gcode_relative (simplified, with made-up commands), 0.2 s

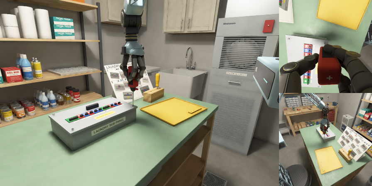R 686 -55 252, -4 0 -100, -99 12 4, 35, tips 0 -26 174, 30 4 176, 0 32 178, -30 1 177. Camera 252 626 424, 47 -82 -31, -86 -50 1

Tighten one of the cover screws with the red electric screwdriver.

G91 G1 X0.2 Y0.2 Z3.4 A0.0 B0.0 C2.3 S20.1
